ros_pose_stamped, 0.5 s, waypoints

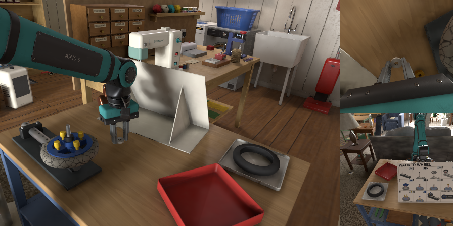R 537 295 49, -1 -1 -100, -99 -12 1, 29. Camera 337 -352 488, 45 77 -45, 88 -47 7
pose: {position: {x: 0.5366, y: 0.2952, z: 0.0489}, orientation: {x: 0.750, y: -0.662, z: 0.000, w: 0.004}}
gripper: {position: 0.0288}

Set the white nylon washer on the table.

pose: {position: {x: 0.5418, y: 0.2966, z: 0.0127}, orientation: {x: 0.756, y: -0.654, z: 0.002, w: 0.001}}
gripper: {position: 0.0004}
